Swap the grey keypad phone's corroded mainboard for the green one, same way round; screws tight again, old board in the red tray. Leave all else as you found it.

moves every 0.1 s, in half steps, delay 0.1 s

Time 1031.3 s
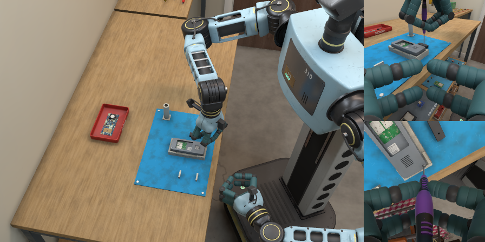C552 R519766439502600499569499572003t518490607i519509607m481505609r481496609e510722515 L535766404458512590590500543003t519510609i519490609m481490609r481510609e631739348

R496502498500544500500i509485486
R496502498500548500500i509485486
R494502499500548500500i509485486
R494502499500548500500i509485486
R494502499500548500500i509485486
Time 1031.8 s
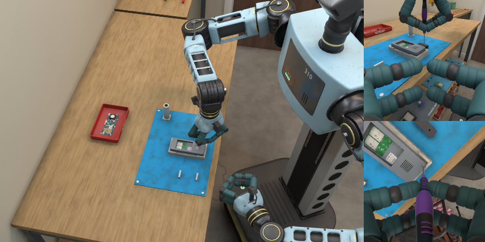C552 R518766439502600498588499547003t518490607i519509607m481505609r481496609e510723515 L535766404458512590590500543003t519510609i519490609m481490609r481510609e631739348

R494502499500548500500i509485486
R494502501498548500500i509485486
R494502501498548500500i509485486
R492502501498548500500i509485486
R492502501500548500500i509485486
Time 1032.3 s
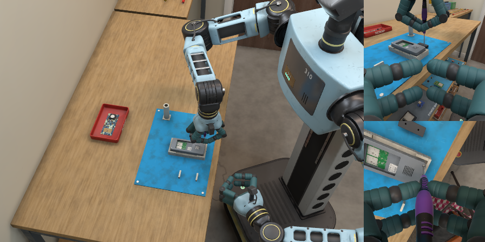C552 R517766438501600497599499516003t518490607i519509607m481505609r481496609e510724515 L535766404458512590590500543003t519510609i519490609m481490609r481510609e631739348

R492502503500548500500i509485486
R494502503500538500500i509485486
Ri509485486
Ri509485486
Ri509485486
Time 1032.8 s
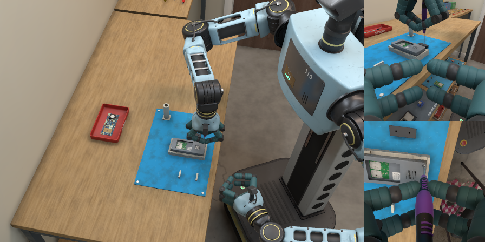C552 R516766438501600497600499493003t518490607i519509607m481505609r481496609e511725515 L535766404458512590590500543003t519510609i519490609m481490609r481510609e631739348

Ri509485486
Ri509485486
R500500502500504500500i509485486
R498500502500518500500i509485486
R496502502500532500500i509485486
R494502505498542500500i509485486
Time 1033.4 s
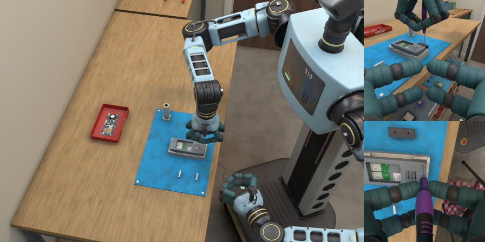C552 R515766438501600497599499485003t518490607i519509607m481505609r481496609e511725514 L534766404458512590590500543003t519510609i519490609m481490609r481510609e631739348

R494500505498546500500i509485486
R492500505500548500500i509485486
R494502505500548500500i509485486
R495502507500548502500i509485486e498494504
R495502507500548502500i509485486e497488506
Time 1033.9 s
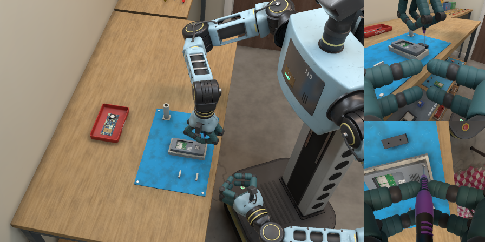C552 R514766438500600497589499454003t518490607i519509607m481505609r481496609e511726515 L534766404458512590590500543003t519510609i519490609m481490609r481510609e631739348

R495500507500548500500i509485486
R495500507500548500500i509485486
R495502509500548500500i509485486
R495502509498548500500i509485486
R495500509498548500500i509485486
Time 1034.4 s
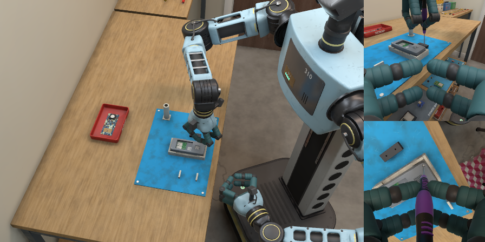C552 R513766439499600498569499428003t518490607i519509607m481505609r481496609e511725516 L534766404458512590590500543003t519510609i519490609m481490609r481510609e631739348

R497500508500542500500i509485486
R499502506500530500500i509485486
Ri509485486
Ri509485486
R500500504i509485486
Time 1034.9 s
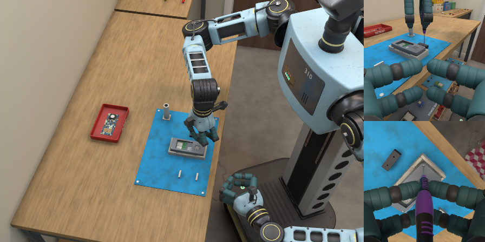C552 R512766440499600498553499415003t518490607i519509607m481505609r481496609e511725517 L535766404458512590590500543003t519510609i519490609m481490609r481510609e631739348

Ri509485486
Ri509485486
R500496502i509485486
R500490502i509485486
R502488500500490502500i509485486
R504490498500476502500i509485486
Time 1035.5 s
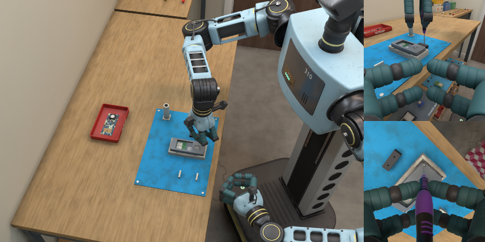C552 R512765440499600498554499416003t518490607i519509607m481505609r481496609e511725517 L534766404458512590590500543003t519510609i519490609m481490609r481510609e631739348

R508494495500442500500i509485486
R513496493500404500500i509485486
R517496492500372500500i509485486
R522496494500356500500i509485486
R524496496500352500500i509485486
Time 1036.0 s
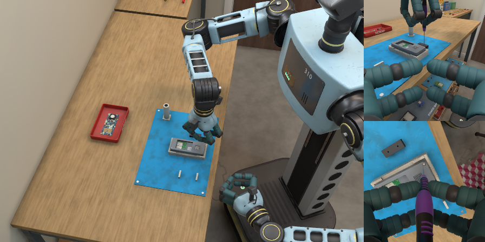C552 R514764438500600497590499456003t518490607i519509607m481505609r481496609e510722515 L534766404458512590590500543003t519510609i519490609m481490609r481510609e632739348

R524496500500350500500i509485486
R525496506500350498500i509485486
R523496512498350498500i509485486
R520496516500350498500i509485486
R516496521498350500500i509485486
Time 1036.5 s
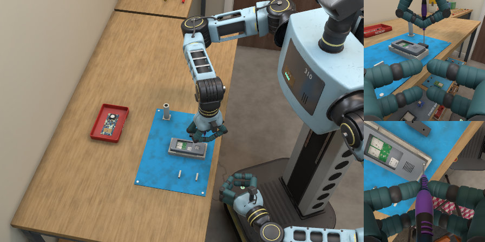C552 R519763439503600498584499555003t518490607i519509607m481505609r481496609e509720515 L534766404458512590590500543003t519510609i519490609m481490609r481510609e631739348

R512496523500348500500i509485486
R508498523500348500500i509485486
R504498526500348500500i509485486
R500498526500350500500i509485486
R494498525500350500500i509485486
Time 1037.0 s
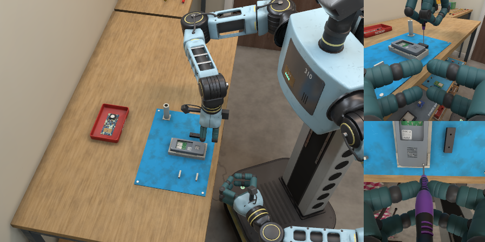C552 R520763443503600501494499600003t518490607i519509607m481505609r481496609e509717518 L534766404458512590590500543003t519510609i519490609m481490609r481510609e631739348

R490500523500350500500i509485486
R486500519500350498500i509485486
R483500518500348498500i509485486
R479498512500348500500i509485486
R479498508500348500500i509485486
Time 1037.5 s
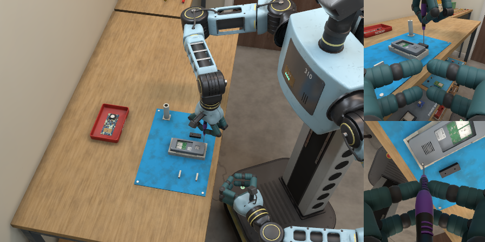C552 R518763447501600503411499545003t518490607i519509607m481505609r481496609e508715521 L534766404458512590590500543003t519510609i519490609m481490609r481510609e631739348

R478498502500350500500i509485486
R478500498500350500500i509485486
R479500494498350500500i509485486
R481498490498350500500i509485486
R485498485500348500500i509485486
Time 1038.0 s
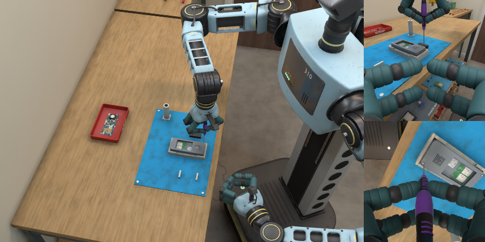C552 R513763446498600502417499445003t518490607i519509607m481505609r481496609e508713522 L534766404458512590590500543003t519510609i519490609m481490609r481510609e631739348

R488498483500350500500i509485486
R493500485500382500500i509485486
R497500492500428500500i509485486
R500498498i509485486
Ri509485486
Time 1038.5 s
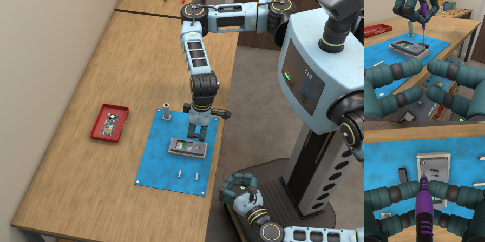C552 R511763443497600500484499401003t518490607i519509607m481505609r481496609e508712520 L534766404458512590590500543003t519510609i519490609m481490609r481510609e632739348

Ri509485486
Ri509485486
R502500502498500500500i509485486
R504506502i509485486
R504510502i509485486
R504510502500498500500i509485486
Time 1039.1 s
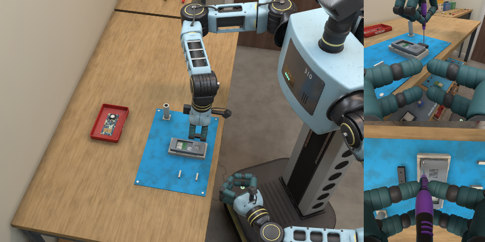C552 R511763443497600499486499401003t518490607i519509607m481505609r481496609e508712520 L534766404458512590590500543003t519510609i519490609m481490609r481510609e632739348

R502508502i509485486
R502508502i509485486
Ri509485486
R502506502i509485486
R502506502i509485486
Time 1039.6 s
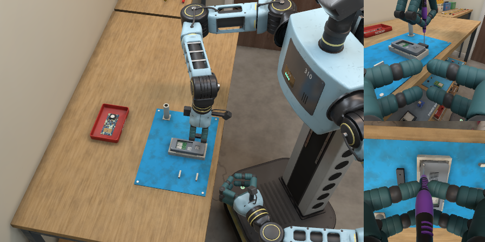C552 R511765443497600499487499401003t518490607i519509607m481505609r481496609e508713520 L534766404458512590590500543003t519510609i519490609m481490609r481510609e632739348

Ri509485486
Ri509485486
Ri509485486
Ri509485486
Ri509485486
Ri509485486
R500502504500512500500i509485486
R501502508500528500500i509485486
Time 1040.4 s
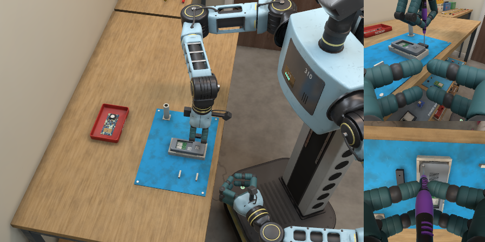C552 R511766443497600499486499401003t518490607i519509607m481505609r481496609e508713520 L535766404458512590590500543003t519510609i519490609m481490609r481510609e631739348

R503502510500542500500i509485486
R503502510500550500500i509485486
R505502510500552500500i509485486
R505502510500552500500i509485486
R505502510500552502500i509485486
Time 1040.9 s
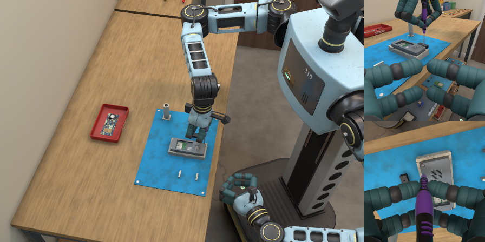C552 R512766444498600500455499410003t518490607i519509607m481505609r481496609e508713521 L535766404458512590590500543003t519510609i519490609m481490609r481510609e631739348

R505502510500552502500i509485486
R507502509500552500500i509485486
R507502509500552500500i509485486
R507502509500552500500i509485486
R507502507500552500500i509485486
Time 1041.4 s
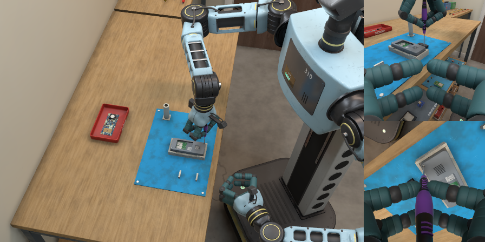C552 R513766446498600501427499432003t518490607i519509607m481505609r481496609e508714522 L534766404458512590590500543003t519510609i519490609m481490609r481510609e631739348

R509502507500552500500i509485486
R509502507500554500500i509485486
R509502507500554500500i509485486
R509502507502554500500i509485486
R509502505502552500500i509485486
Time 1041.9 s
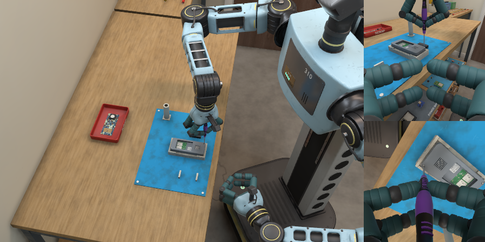C552 R514766447498600502407499462003t518490607i519509607m481505609r481496609e509715522 L534766404458512590590500543003t519510609i519490609m481490609r481510609e631739348

R509502505502552500500i509485486
R510502503500552500500i509485486
R510502503500552500500i509485486
R510502503500552500500i509485486
R510502503500552500500i509485486
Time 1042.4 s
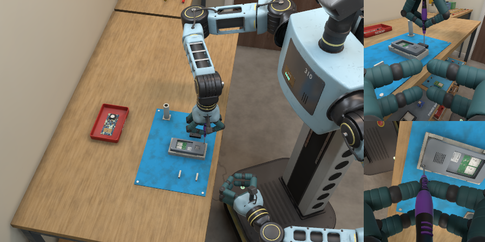C552 R516766447499600502400499497003t518490607i519509607m481505609r481496609e509716522 L534766404458512590590500543003t519510609i519490609m481490609r481510609e631739348

R510502501500552500500i509485486
R510502501500552500500i509485486
R510502501500552500500i509485486
R510502501502552500500i509485486
R508502501502542500500i509485486
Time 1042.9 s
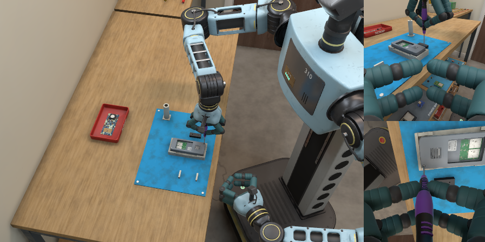C552 R517766447500600502405499533003t518490607i519509607m481505609r481496609e509717522 L534766404458512590590500543003t519510609i519490609m481490609r481510609e631739348

Ri509485486
R502502502500512500500i509485486
Ri509485486
Ri509485486
Ri509485486
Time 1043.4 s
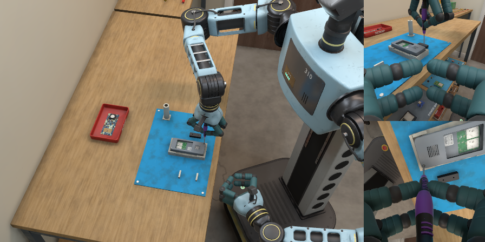C552 R518766447500600502410499543003t518490607i519509607m481505609r481496609e509717521 L535766404458512590590500543003t519510609i519490609m481490609r481510609e631739348

R502502502500504500500i509485486
R504502502500518500500i509485486
R506502499500534500500i509485486
R508502499500546500500i509485486
R508502497502550500500i509485486
R508502497502552500500i509485486
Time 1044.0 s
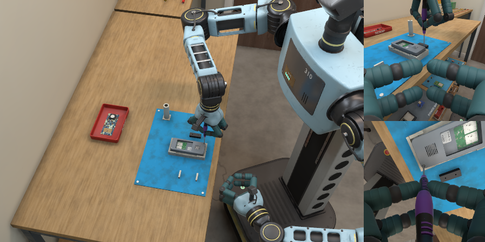C552 R519766446501600502419499559003t518490607i519509607m481505609r481496609e509718521 L535766404458512590590500543003t519510609i519490609m481490609r481510609e631739348

R508502495500552500500i509485486
R508502495500552500500i509485486
R506502495500552500500i509485486
R506502495500552500500i509485486
R506502495500552500500i509485486
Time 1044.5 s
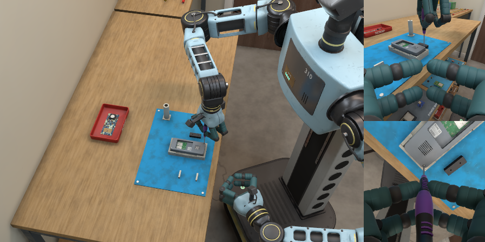C552 R520766445502600502445499583003t518490607i519509607m481505609r481496609e509719519 L535766404458512590590500543003t519510609i519490609m481490609r481510609e631739348

R506502495500554500500i509485486
R504502496500554500500i509485486
R503502494500552500500i509485486
R503502494500552500500i509485486
R503502494500552500500i509485486
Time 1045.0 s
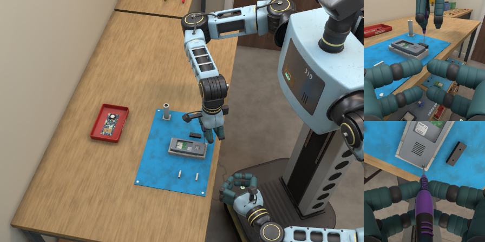C552 R521766444502600501478499598003t518490607i519509607m481505609r481496609e509720518 L535766404458512590590500543003t519510609i519490609m481490609r481510609e631739348

R501502494500552500500i509485486
R501502494500552498500i509485486
R499502494500552498500i509485486
R499502494500554500500i509485486
R499502494500554500500i509485486
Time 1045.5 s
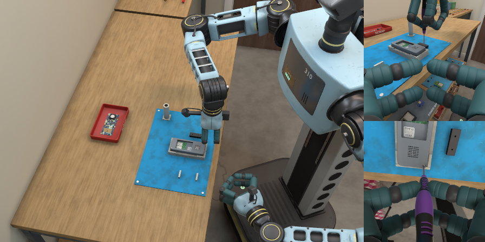C552 R521766442503600500514499599003t518490607i519509607m481505609r481496609e510721517 L535766404458512590590500543003t519510609i519490609m481490609r481510609e631739348

R499502494500552500500i509485486
R497502494500552500500i509485486
R497502494500552500500i509485486
R498502496500552500500i509485486
R498502496500552500500i509485486
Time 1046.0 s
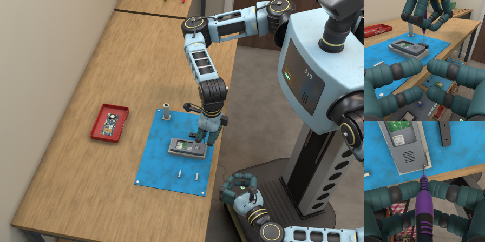C552 R520766440503600500548499588003t518490607i519509607m481505609r481496609e510722516 L535766404458512590590500543003t519510609i519490609m481490609r481510609e631739348

R496502496500548500500i509485486
R498502498498534500500i509485486
Ri509485486
Ri509485486
Ri509485486
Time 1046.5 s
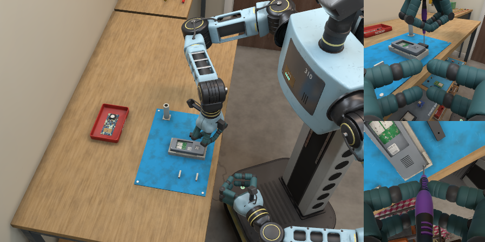C552 R520766439502600499568499573003t518490607i519509607m481505609r481496609e510722515 L535766404458512590590500543003t519510609i519490609m481490609r481510609e631739348

Ri509485486
Ri509485486
R500502502500512500500i509485486
R498502500500528500500i509485486
R496502498500542500500i509485486
R494502497500548498500i509485486
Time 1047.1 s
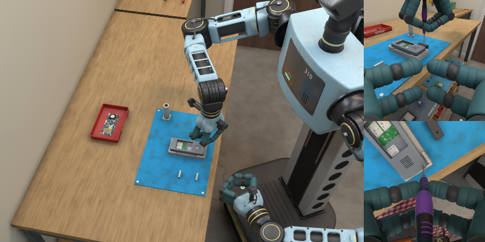C552 R519766439502600498574499567003t518490607i519509607m481505609r481496609e510723515 L535766404458512590590500543003t519510609i519490609m481490609r481510609e631739348

R494502497500550498500i509485486
R494502499500552500500i509485486
R494502499500552500500i509485486
R494502499500552500500i509485486
R494502499498552500500i509485486
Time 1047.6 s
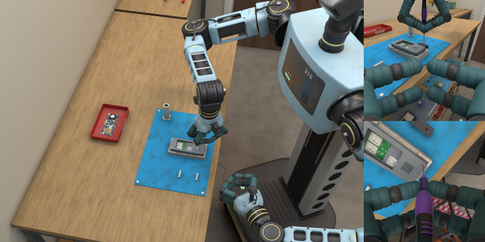C552 R518766438502600498593499538003t518490607i519509607m481505609r481496609e510724515 L535766404458512590590500543003t519510609i519490609m481490609r481510609e631739348

R494502501498554500500i509485486
R492502501498554500500i509485486
R492502503500552500500i509485486
R492502503500552500500i509485486
R492502503500552500500i509485486
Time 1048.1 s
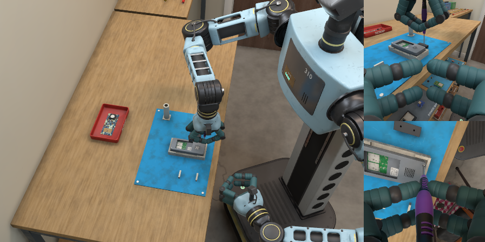C552 R516766438501600497600499502003t518490607i519509607m481505609r481496609e511725515 L535766404458512590590500543003t519510609i519490609m481490609r481510609e631739348

R492502503500552500500i509485486
R492502505500552500500i509485486
R492502505500554500500i509485486
R492502505500554500500i509485486
R495502507498554500500i509485486
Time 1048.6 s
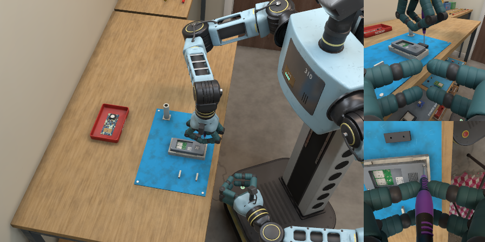C552 R514766438500600497594499467003t518490607i519509607m481505609r481496609e511726515 L535766404458512590590500543003t519510609i519490609m481490609r481510609e631739348

R495502507498552500500i509485486e497490506
R495502507498552500500i509485486
R495502507500552500500i509485486
R495502509500552500500i509485486
R495502509500552500500i509485486
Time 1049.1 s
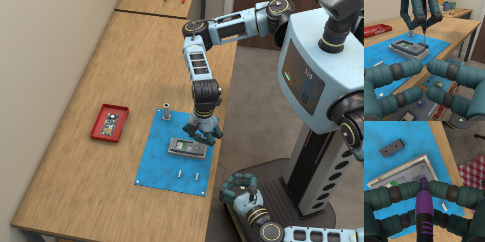C552 R513766439499600497576499436003t518490607i519509607m481505609r481496609e510725516 L534766404458512590590500543003t519510609i519490609m481490609r481510609e631739348

R495500509500552502500i509485486
R495500509500552502500i509485486
R497502508500542500500i509485486
Ri509485486e498494504
Ri509485486
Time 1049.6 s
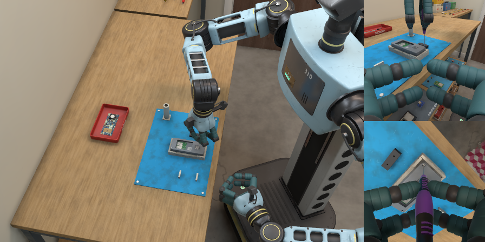C552 R512766440498600498551499414003t518490607i519509607m481505609r481496609e511725517 L535766404458512590590500543003t519510609i519490609m481490609r481510609e631739348

Ri509485486
Ri509485486
Ri509485486
R500500502i509485486
R500494502i509485486
R502488502500496502500i509485486
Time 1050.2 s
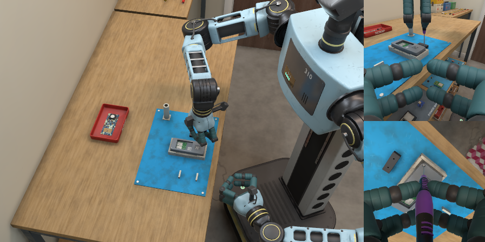C552 R512766440499600498549499413003t518490607i519509607m481505609r481496609e510724517 L534766404458512590590500543003t519510609i519490609m481490609r481510609e631739348

R502488500500484502500i509485486
R506492497500462500500i509485486
R509496493498422500500i509485486
R515496491498386500500i509485486
R519496490498362500500i509485486
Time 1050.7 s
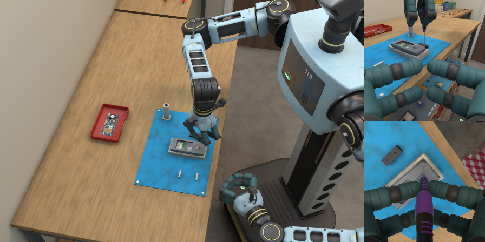C552 R513764439499600497576499435003t518490607i519509607m481505609r481496609e510723516 L534766404458512590590500543003t519510609i519490609m481490609r481510609e632739348

R522494494500352500500i509485486
R524496498500350500500i509485486
R524494504500348500500i509485486
R525496508500348500500i509485486
R523496512500348500500i509485486
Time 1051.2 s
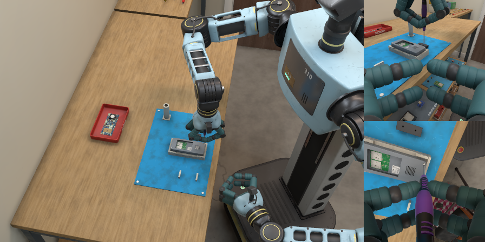C552 R517764438502600498595499532003t518490607i519509607m481505609r481496609e509720515 L534766404458512590590500543003t519510609i519490609m481490609r481510609e631739348

R520496516500348500500i509485486
R516496521500348500500i509485486
R512496523500348500500i509485486
R508498525500346500500i509485486
R502498526500346498500i509485486
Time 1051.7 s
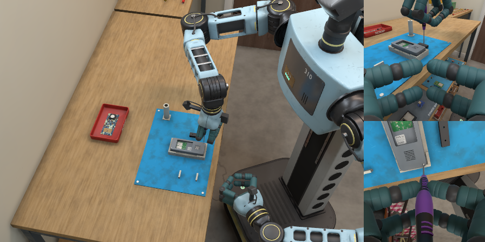C552 R520763442502600501519499598003t518490607i519509607m481505609r481496609e509717517 L534766404458512590590500543003t519510609i519490609m481490609r481510609e631739348

R496498526500348498500i509485486
R492500525500348498500i509485486
R488500523500348500500i509485486
R484500520498348500500i509485486
R481498516498348500500i509485486
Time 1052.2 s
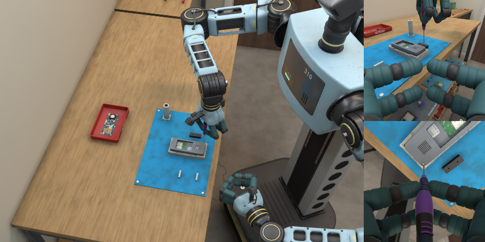C552 R519763446501600503423499564003t518490607i519509607m481505609r481496609e508715520 L534766404458512590590500543003t519510609i519490609m481490609r481510609e631739348

R479498510500348500500i509485486
R478498506500346500500i509485486
R476500500500346500500i509485486
R478500496500346500500i509485486
R479498490500348500500i509485486
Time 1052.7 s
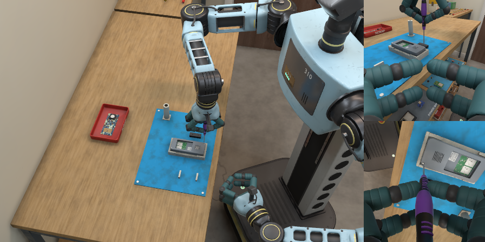C552 R514763447498600502407499464003t518490607i519509607m481505609r481496609e508713522 L534766404458512590590500543003t519510609i519490609m481490609r481510609e631739348

R483498487500348500500i509485486
R486498483498348500500i509485486
R490500483498362500500i509485486
R495500488498404500500i509485486
R499498494500448502500i509485486
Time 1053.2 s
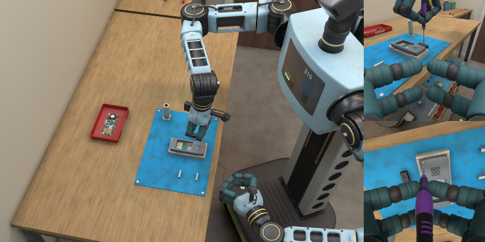C552 R511763443497600499477499403003t518490607i519509607m481505609r481496609e508712520 L534766404458512590590500543003t519510609i519490609m481490609r481510609e632739348

Ri509485486
R502498502i509485486
Ri509485486
Ri509485486
R502504502i509485486
R504508502i509485486
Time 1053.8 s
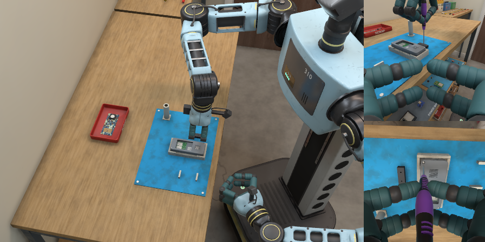C552 R511763443497600499486499401003t518490607i519509607m481505609r481496609e508711520 L534766404458512590590500543003t519510609i519490609m481490609r481510609e631739348

R504510502i509485486
R502510502i509485486
R502508502i509485486
R502508502i509485486
R502508504i509485486
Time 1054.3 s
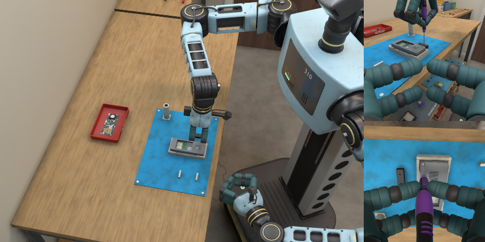C552 R511765443497600499486499401003t518490607i519509607m481505609r481496609e508712520 L534766404458512590590500543003t519510609i519490609m481490609r481510609e631739348

R502508504i509485486
Ri509485486
R500504502500498498500i509485486
Ri509485486
Ri509485486
